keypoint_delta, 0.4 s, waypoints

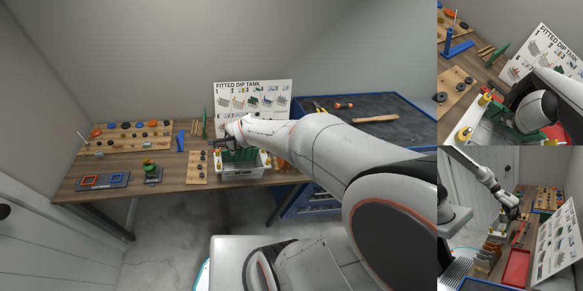R 60 603 507, 2 100 3, -9 -3 100, 5, tips 22 53 176, 34 79 178, 10 79 177, -15 61 80, -31 59 72. Base. Camera 710, 0 75 66, 100 0 0

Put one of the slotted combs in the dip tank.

R499501500502499504502500495t500499500i500501500m500501500r500500500l501500500 B500500500
